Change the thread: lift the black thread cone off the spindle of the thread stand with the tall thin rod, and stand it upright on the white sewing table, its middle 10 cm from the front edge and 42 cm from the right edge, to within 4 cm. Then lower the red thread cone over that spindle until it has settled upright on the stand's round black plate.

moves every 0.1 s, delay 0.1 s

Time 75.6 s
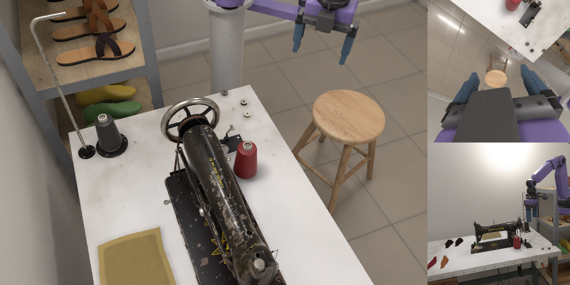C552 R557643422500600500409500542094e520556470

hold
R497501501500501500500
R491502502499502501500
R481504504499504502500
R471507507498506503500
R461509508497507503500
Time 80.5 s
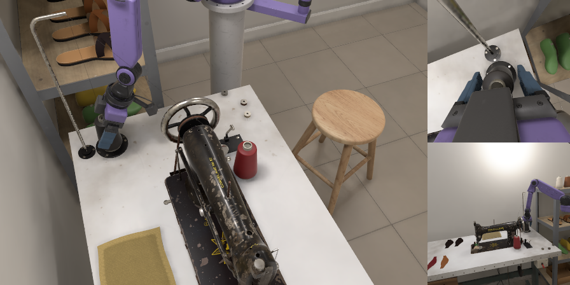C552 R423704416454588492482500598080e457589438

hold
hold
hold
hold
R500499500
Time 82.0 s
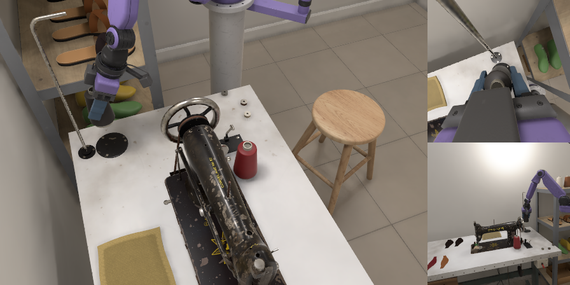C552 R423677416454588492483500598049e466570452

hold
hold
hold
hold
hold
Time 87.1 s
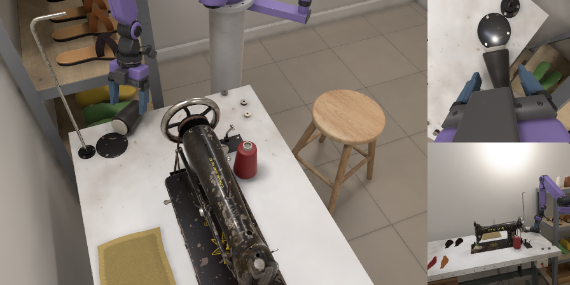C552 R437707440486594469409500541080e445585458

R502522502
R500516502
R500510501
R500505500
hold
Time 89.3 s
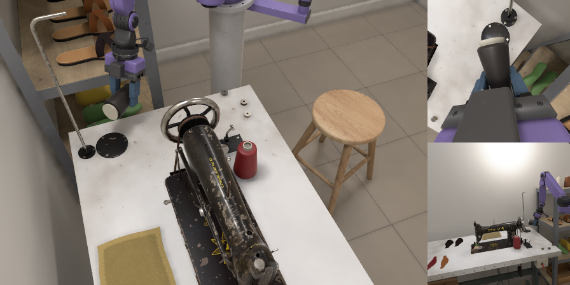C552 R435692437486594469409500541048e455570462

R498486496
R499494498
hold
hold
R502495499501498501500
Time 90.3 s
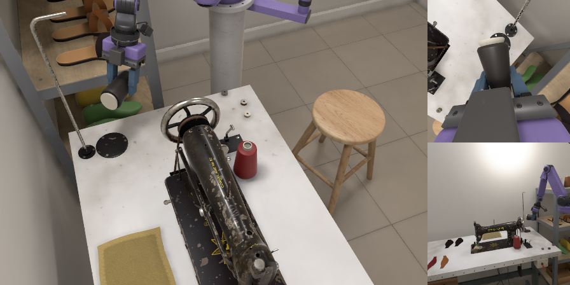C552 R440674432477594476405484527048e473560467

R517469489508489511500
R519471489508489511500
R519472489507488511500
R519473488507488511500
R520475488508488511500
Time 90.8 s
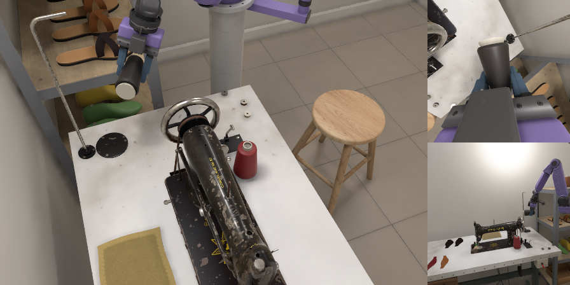C552 R449660426463591482407464505048e490555475

R521476488508488511500
R522477487508489511500
R523478486508489511500
R526478485508488511500
R529477483508488510500
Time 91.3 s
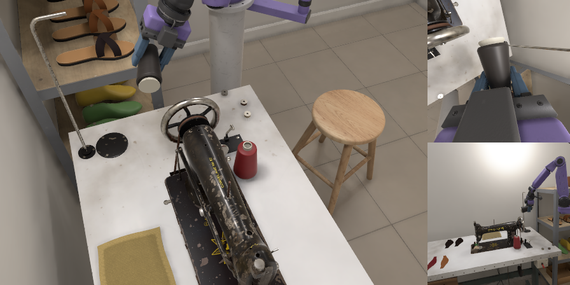C552 R464645418447583486420445475048e501554477

R532479482508488510500
R534481482509488510500
R535483481509489510500
R536485480508489510500
R537488480508488510500
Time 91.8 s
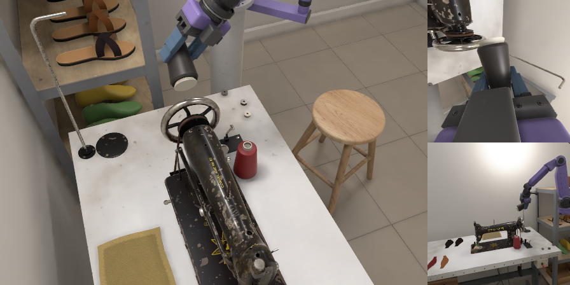C552 R481636409435575487438438451048e511555471

R538490480509488510500
R540491478509488510500
R543494476508488510500
R543497476508488510500
R540500477508489510500
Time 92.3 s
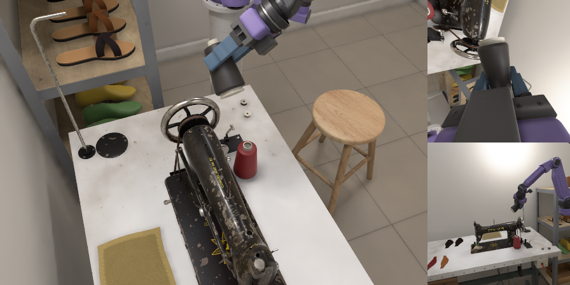C552 R505631395424563482467440427048e526560458

R536504478508488510500
R533507479508488510500
R530510481508488510500
R527514482509488510500
R523517483509488510500
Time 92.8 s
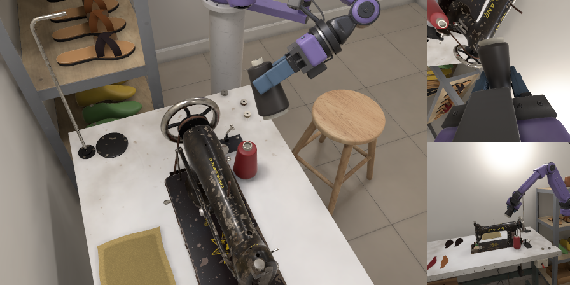C552 R522635385418552475493448415048e541569447

R518520485508488510500
R515523486508488510500
R513526487509488511500
R509530488509488511500
R506533489509489510500
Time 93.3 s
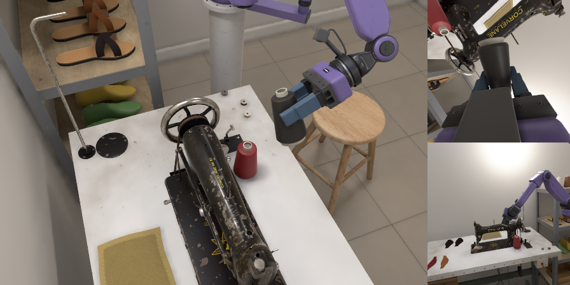C552 R531649376416539462526467409048e551582439

R505537489509489509500
R504542489508488510500
R504544489508488510500
R504545489509489510500
R504544490509489509500
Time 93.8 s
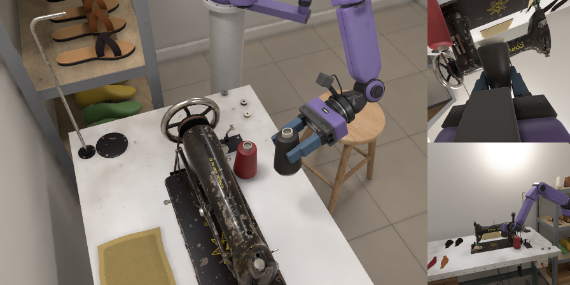C552 R534670370418531451547487413048e558601430

R503544492507490508500
R502541495504494505500
R501537498
R501531499
R500525500
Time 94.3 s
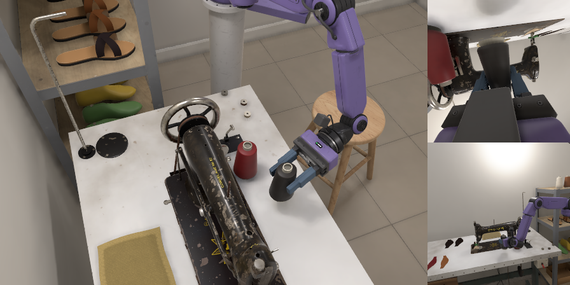C552 R535693367421527445557500418048e560621427

R500518500
R500512500
hold
R500501500
hold
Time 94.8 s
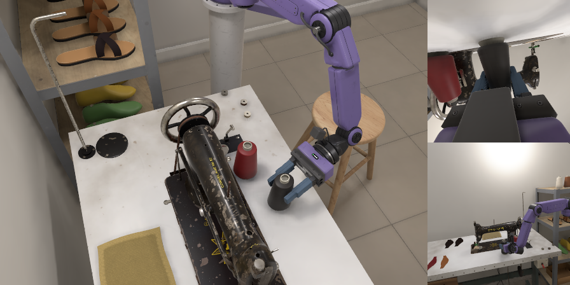C552 R535700367421527445557500418048e560626427

hold
R500501500501500499535
hold
hold
R500501500500500500500
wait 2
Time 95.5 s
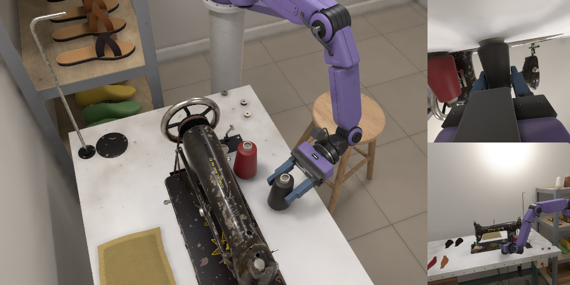C552 R535700367421527445557500418083e560626426

hold
hold
R502499501501500499500
R505498504501501497500
R510495508503503495500
R515492513505504492500
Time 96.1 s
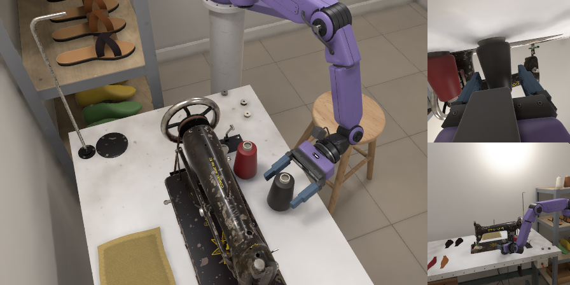C552 R537699369421532447556500417083e562623427

R518488516506505489500
R516484517507506488500
R513480518507506487500
R509477518507506487500
R506476517507506488500
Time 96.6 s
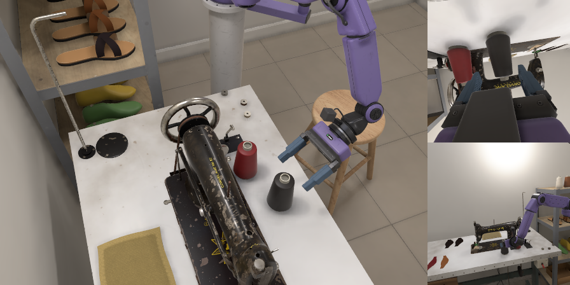C552 R545691378426553459548498412083e562603432

R504477516507506489500
R503481513506505491500
R502487509504504494500
R501493505498507495500
R500498501488514493500
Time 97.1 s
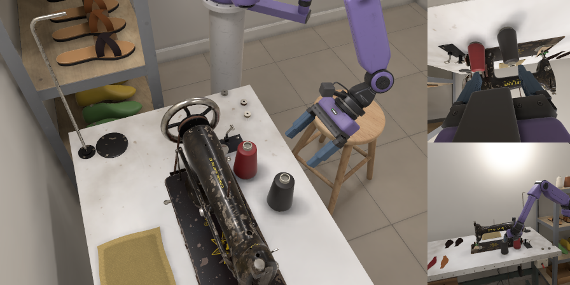C552 R547680385434569472537497407083e558590436

R500500500479522491500
R500500500471531488500
R500500500466536486500
R500500500465537485500
R500500500464537485500
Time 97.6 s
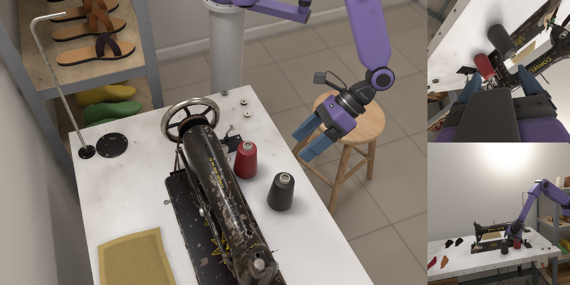C552 R547680385434570472476445420083e558590436

R500500500464537485500
R500500500465537485500
R500500500465537484500
R500500500465537485500
R500500500465537485500
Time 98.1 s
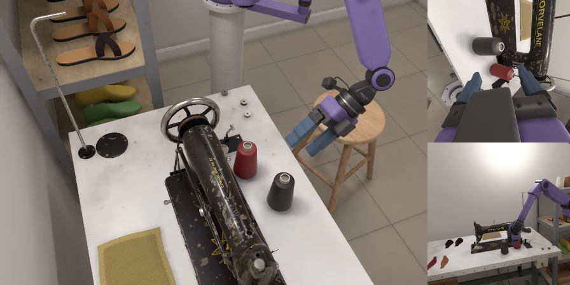C552 R547680385434569472427432504083e558590436

R500500500464537485500
R500500500464537485500e503498501
R500500500468534486500
R500500500474528488500
R497500501482520491500
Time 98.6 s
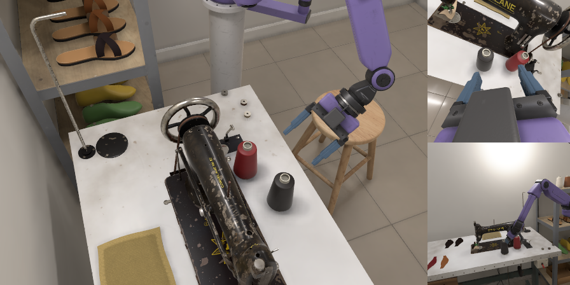C552 R547680385434569472440473576083e558590436

R494501503492513494500
R490502505498510494500
R486502507499511493500
R484502508498513492497
R483503508498513492500
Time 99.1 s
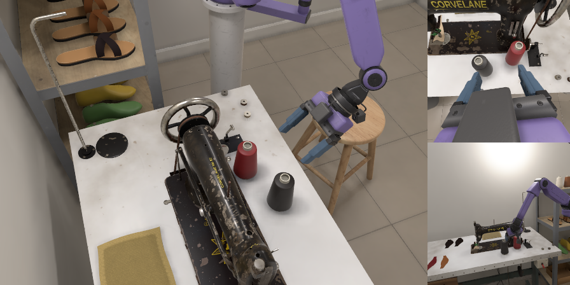C552 R541681388438576481463492592083e553587435

R484503508499513492500
R484503508499513491500
R484502508499514491500
R484502508499514491500
R486502507499512493500
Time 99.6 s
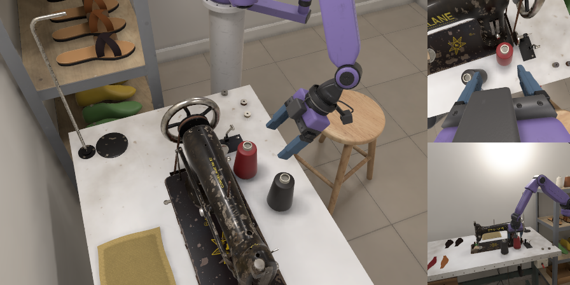C552 R533682392447584493484498599080e543582434

R491502505499509494500
R494501503499506496500
R496501502500502499497
R498501501501500500497
R499500500500500500497
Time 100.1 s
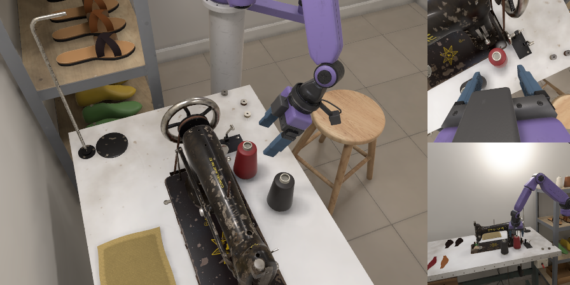C552 R528683394453588498496500600080e539580434

R500500500500500500497
hold
hold
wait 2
R498503500
R495508500
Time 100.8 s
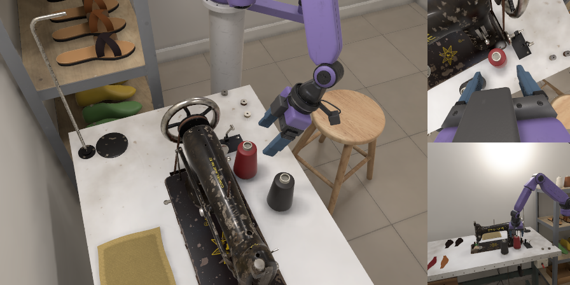C552 R528683394453588498496500600077e539581434

R491515499
R488520499
R487521499
R488519500
R489518499
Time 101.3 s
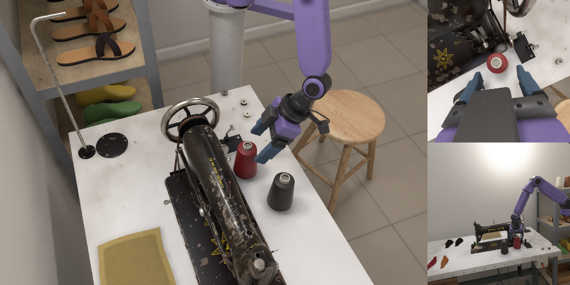C552 R522694394453588499496500600077e537586428

R488518499
R488517499
R488516500
R491513500
R494510500
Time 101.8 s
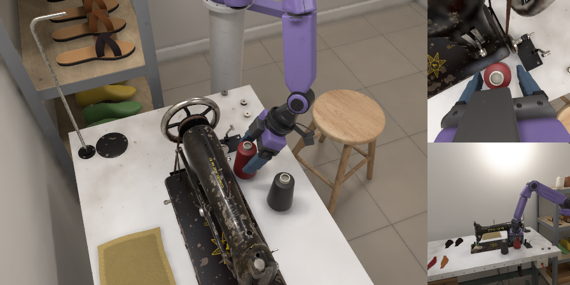C552 R516703394453588499496500600077e533593424

R497505500
hold
R500500500
R500500500500500500468
hold
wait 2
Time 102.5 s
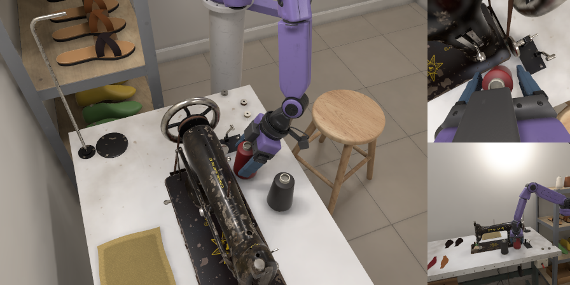C552 R515704393453588498496500600077e533593423

hold
hold
R500499500
R500496500
R500491500
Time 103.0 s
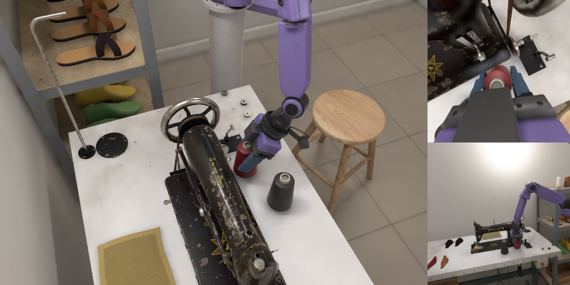C552 R515704394453588498496500600050e533593423

R500482500
R500475500
R500472500
R500474500
R500481500
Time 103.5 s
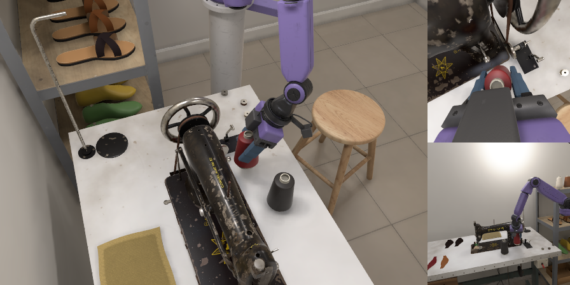C552 R515690394453588498496500600050e531584429

R500488500
R500494500
hold
hold
R501495503
R503489507
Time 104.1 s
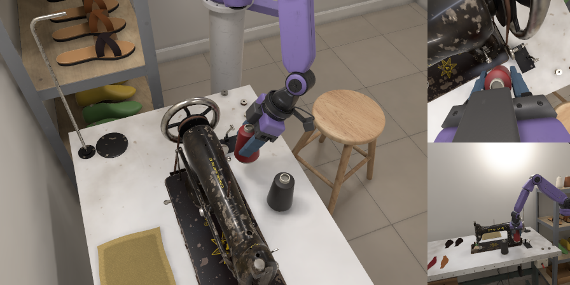C552 R515687394453588499496500600050e531581431

R505481514500499500500
R505473522
R503465529500499500500
R500461533500499500500
R494462535500498500500
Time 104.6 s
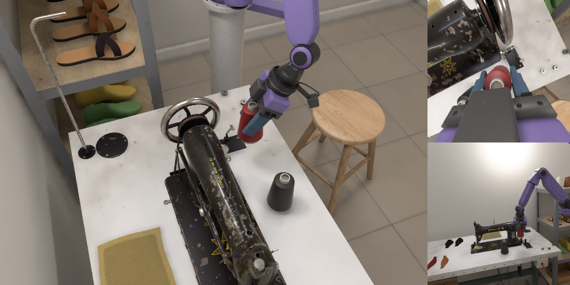C552 R517673405453588497495500600050e529566447

R487464535
R479466534501499501500
R472470531501498501500
R463478524
R454485517500498500500
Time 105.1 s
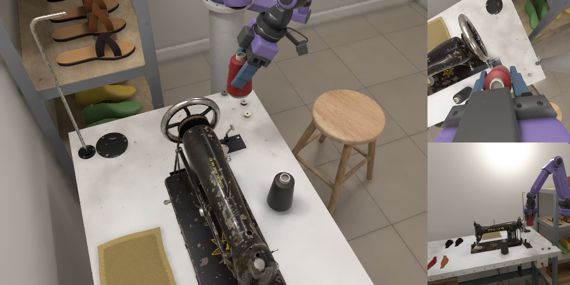C552 R504654424453588495491500600050e517555471

R449491509
R447496503501499500500
R447501499501498501500
R448504495
R449506492499499500500
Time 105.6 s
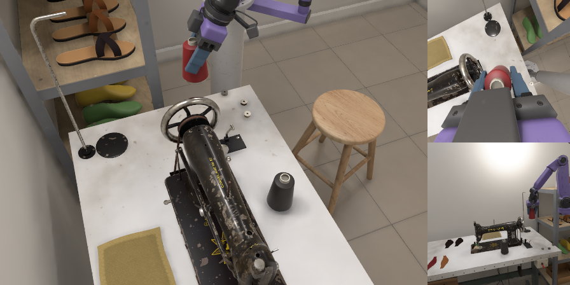C552 R475653426453588495487499599050e503554476

R448507491499499500500
R449508490
R449509489500498500500
R449509488
R449509488500498501500
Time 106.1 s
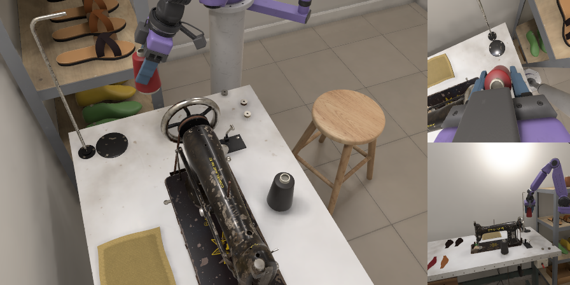C552 R446658421454589493485500599050e488557467

R451512489
R454517490499498500500
R465524491
R476530493
R487533495
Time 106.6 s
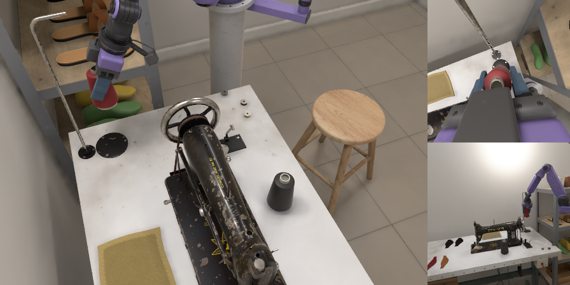C552 R424669417454588492483500598050e472565456

R494536497
R499537499
R501537499
R501537499
R501536500
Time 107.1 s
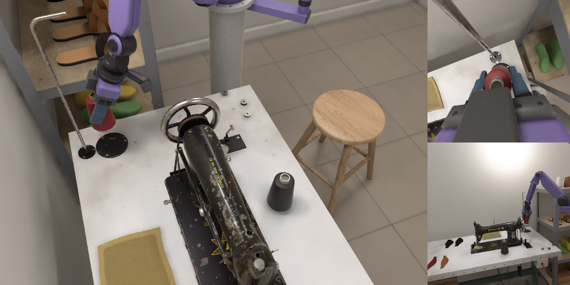C552 R423690416454588492482500598050e463578443

R500531500
R500525500
R500518500
R501512500
R501505500
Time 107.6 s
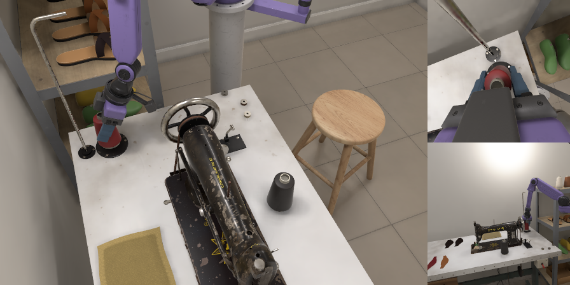C552 R423703416454588492483500598050e459588437

R500501500
hold
hold
R500500500500500500531
hold
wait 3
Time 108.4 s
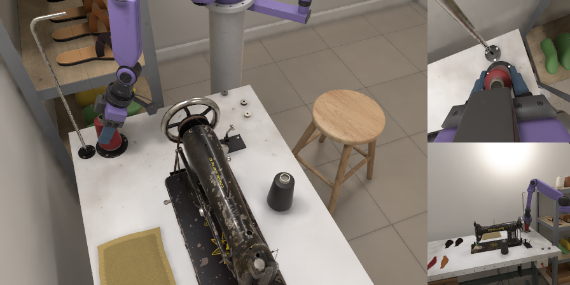C552 R423703416454588492483500598076e458588437

hold
R502498500
R504493501
R509484502500500500504
R516474503
